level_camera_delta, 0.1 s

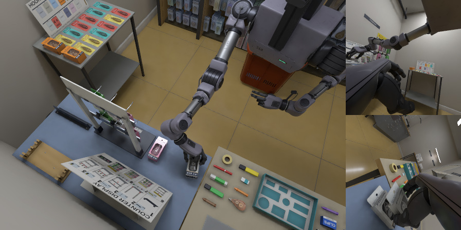R 98 1000 291, 4 86 -51, 98 -14 -16, 51, tips 14 13 124, 23 79 125, 5 79 125, -12 42 56, -28 40 51. L 494 1020 699, -53 47 71, 82 50 28, 63, tips 15 -8 124, 24 -86 126, 5 -86 125, -11 -40 66, -27 -38 59. Base. Camera 1072, -1 88 48, 100 1 0

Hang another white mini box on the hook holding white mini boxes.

R493484502501512491485t501515498i500493499m500492498r500500500l500499500 L500500500500500500499t500500500i500500500m500499500r500500500l500500500 B500500500
